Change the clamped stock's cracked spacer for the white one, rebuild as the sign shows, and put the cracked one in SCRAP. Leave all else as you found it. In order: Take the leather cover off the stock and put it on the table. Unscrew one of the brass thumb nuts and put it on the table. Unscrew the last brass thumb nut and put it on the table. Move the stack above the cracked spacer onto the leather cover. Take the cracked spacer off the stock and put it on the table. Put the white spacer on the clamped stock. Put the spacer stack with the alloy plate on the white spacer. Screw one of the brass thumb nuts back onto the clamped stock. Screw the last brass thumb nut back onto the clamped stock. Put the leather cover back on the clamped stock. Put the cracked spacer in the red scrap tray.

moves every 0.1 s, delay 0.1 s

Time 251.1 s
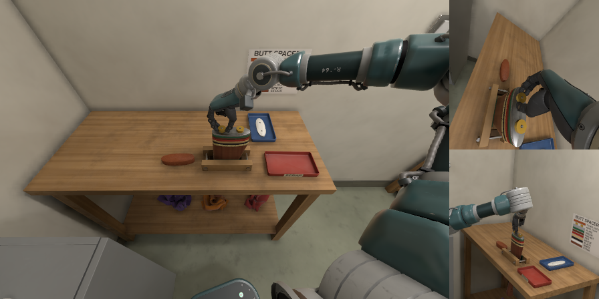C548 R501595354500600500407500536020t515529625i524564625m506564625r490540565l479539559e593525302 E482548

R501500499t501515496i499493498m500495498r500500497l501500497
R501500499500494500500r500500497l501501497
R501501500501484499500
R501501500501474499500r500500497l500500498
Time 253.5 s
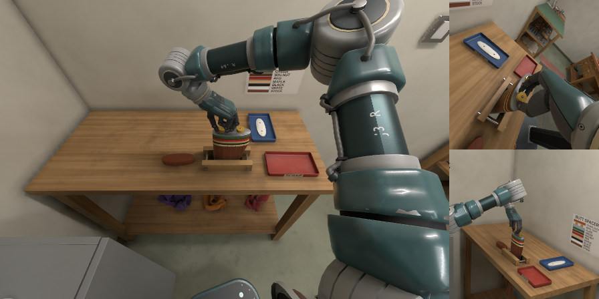C548 R502595354500600500596500527018t515531624i524564625m506563624r490542556l478542551e554521318 E482548

R501501499501443499500e533503494
R501501499501444499500
R501500499501444500500
R500500499501445500500
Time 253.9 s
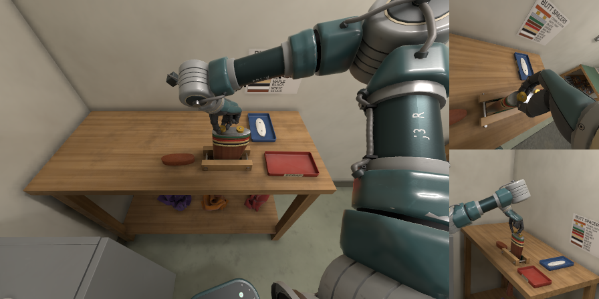C548 R502595354501600500555500583018t515531624i524564625m506563624r490542556l478542551e567521315 E482548

R501500499502446500500t501511497i499493498m500496499r500501500e542515486
R501500499502450500500t501508498i499494499m500498500
R501499499501455500500
R501500499501461500500i499494498m500497499
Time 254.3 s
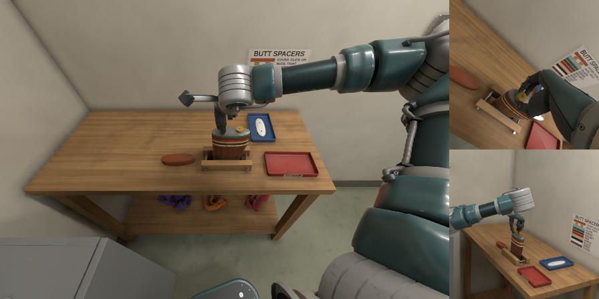C548 R501595354501600500472500596018t514530624i524564626m506564625r490543556l478542551e590529307 E482548

R501500499501466500500t502509498
R501500499501470500500
R501500499501473500500
R501499499501480500500t501505499i500498500m500499500
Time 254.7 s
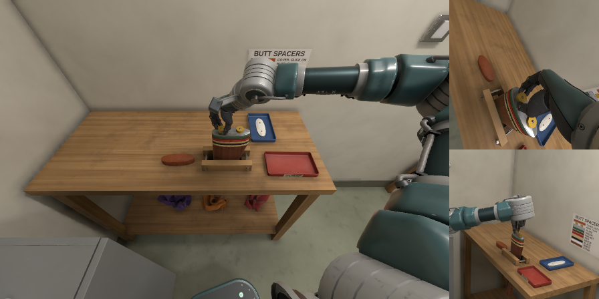C548 R501595354500600500434500575019t514529624i524563625m506563624r490543556l478542551e596534304 E482548

R501500499501490500500t499500500i500501500m500501500
R501500499t499499500i500501500
R501499499t499499500i500502500m500502500
R502499499500506500500t500499499i500503500m500503500e492493504
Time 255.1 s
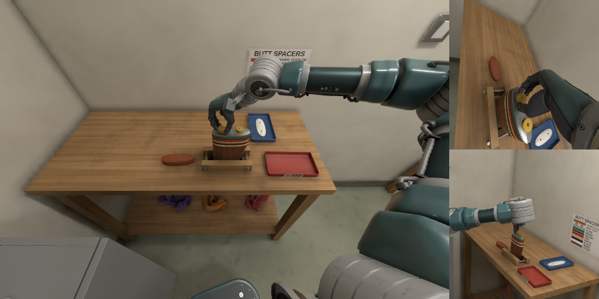C548 R501595354500600501421500562022t514527625i524564625m506564625r490543556l478542551e597535304 E482548

R502500499499515501500t500498499i500503500m500503500
R501501498499522501500t501495499i500505500m500505500r500499502l501498502
R501501498499527500500t501496500r500498506l501497503
R501501499500531500500i500503500r500499505l500499504
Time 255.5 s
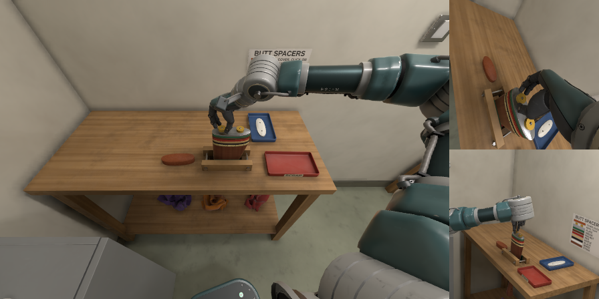C548 R501594354500600500434500575028t514525624i524567625m506567625r490543556l478541551e596533304 E482548

R501501499500534500500m500502501r500499503l500499503e473484514
R501501499499539501500r500500502
R501501499499545501500r500500502l501500502
R500502499499549501500r500500502l501500502e450482521
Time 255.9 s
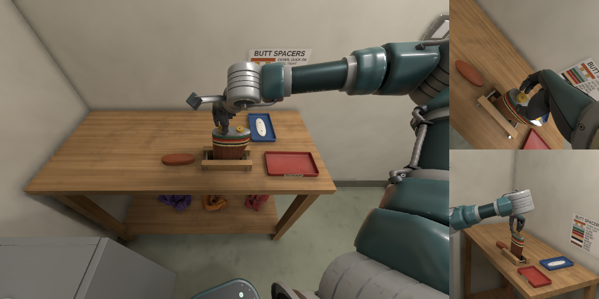C548 R501594354500600500479500598033t515522624i524570625m506571625r490541562l478539556e588527308 E482548

R500502499499551501500r500500502
R501501499499553501500r500500502l500500502
R502502499498554501500r500500502e445497517
R502502499498554500500l500500502
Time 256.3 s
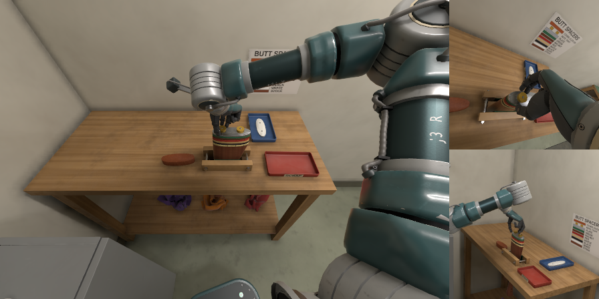C548 R502594354500600501559499581034t515522624i524570625m506571626r490541565l479539558e564521316 E482548

R502502499498554500500r500499501
R501502499499554501500
R502502499499553501500
R502502499499553501500e468510507
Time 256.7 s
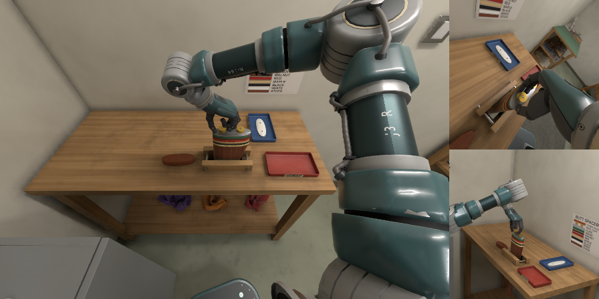C548 R502595354500600501597500524034t515522624i524570625m506571626r490540566l478539560e553523319 E482548

R502502499499553501500e470505504
R502501499500553501500
R502502499500553501500i500501500
R503502499499554501500e496517506
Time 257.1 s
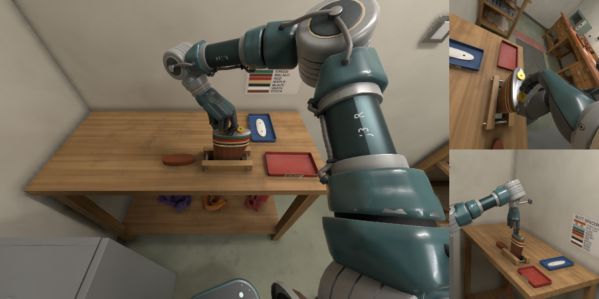C548 R502595354500600501586500449033t515522624i524570625m506571625r490540566l478539560e546525321 E482548

R503502499499554501500
R502502499500553501500
R502502499500553501500
R502502499500553502500t500504501i500497501m500495500
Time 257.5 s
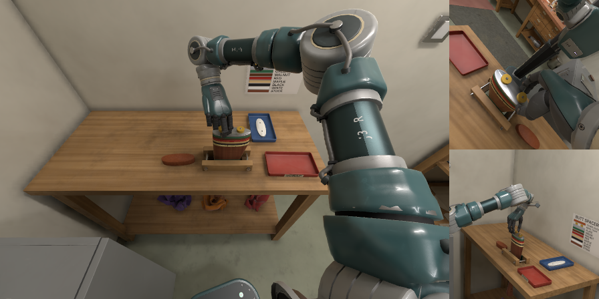C548 R502594354501600500515500401033t515522624i524570625m506571626r490540566l478539560e554530322 E482548

R503501499500554502500t500504500i500496500
R503500499500542501500t500505500i500495500m500494500
R502500499500521501500t500506500i500494500m500500499e510506499
R501501500t502503500i500499500m500496499
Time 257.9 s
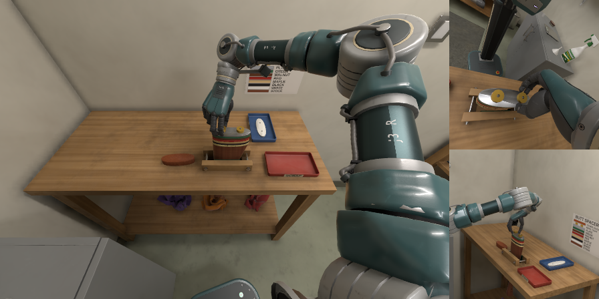C548 R501595354501600499451500413029t513525625i524566625m507570627r490540566l478539560e566530319 E482548

Rt502508498i499498499m499493497r500500499l500500499
Rt502512496i499496498m499491497r500500497l501500497
R502501499501489500500t501513496m499490497
R502499499502469499500r500500497l501501497
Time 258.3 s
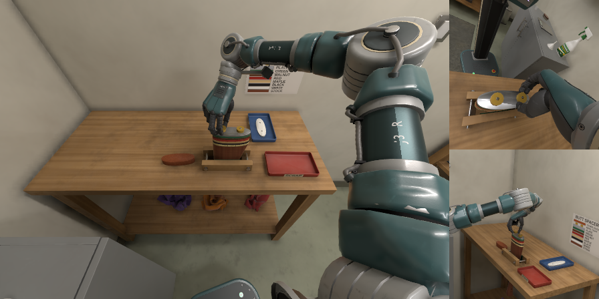C548 R501595354500600499450499414023t515529624i523564625m507570626r490540565l478539559e567530319 E482548

R501499499501454499500t501511497r500500497l501501497
R500499498501449499500t500509498i499495499
R501498497501449499500t499510497i499494498r500500497l500500498
R501499497501449499500r500501497l500500498e463498503
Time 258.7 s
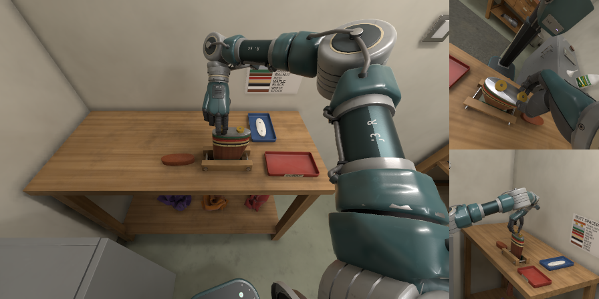C548 R502594354500600500504500400018t517531624i524564625m506565625r490540561l479540555e555532322 E482548

R501499497500448499500t498512497i499493499m500494499l500500498
R501499498501448499500m500495499r500501498l500501498
R501499498501448499500
R501499498501448499500i499494498r500501498l500501499
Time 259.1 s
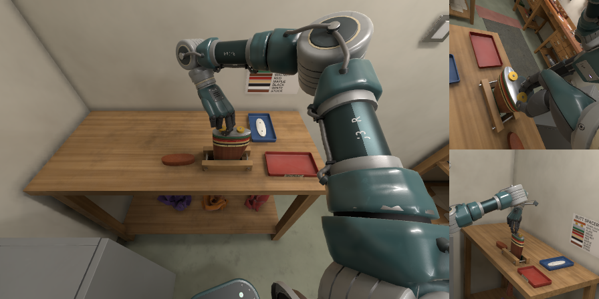C548 R502594354500600500570500429018t517531624i523563625m506564625r490541558l479540552e547529322 E482548

R501500498501448499500e496490496
R501500498501448499500
R501500498501448499500t498512496r499501499l500501499
R501500498500448500500
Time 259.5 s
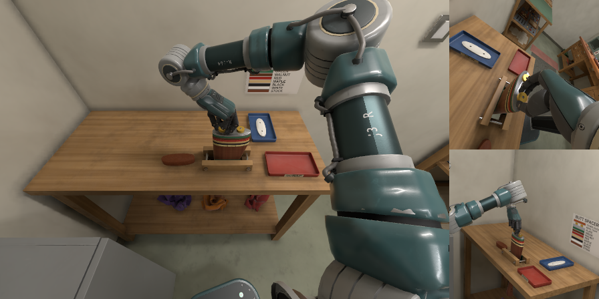C548 R502594354500600501600500496018t516531624i523563625m506564625r490542556l478541551e550524320 E482548

R501500498500448500500e520493494
R501500498501449499500
R501499497502460499500
R501498498501479500500
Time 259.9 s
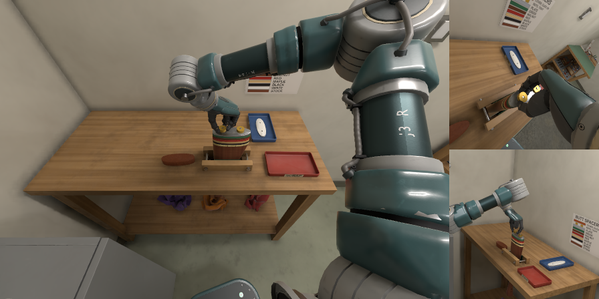C548 R502594354501600500571499570018t514532624i523563625m506565626r490542556l478542551e563520316 E482548

R501497498
R501496498t500508498r500501500
Rt501506499i499495499m500495498
Rt501507498m500494498
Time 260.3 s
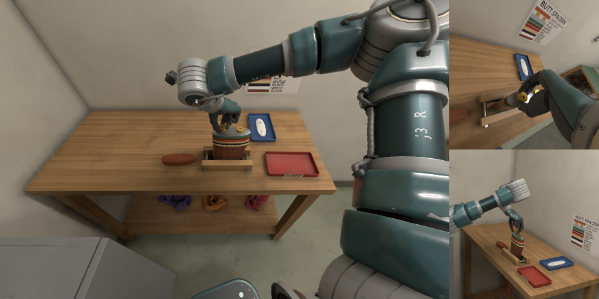C548 R502593354500600500563499578018t514532624i523563625m506565626r490543556l478542551e565520315 E482548

Rt501510497i499494498
Rt501511496m500493497
Rt501511497i499493498
R500493499500499500500t501510497
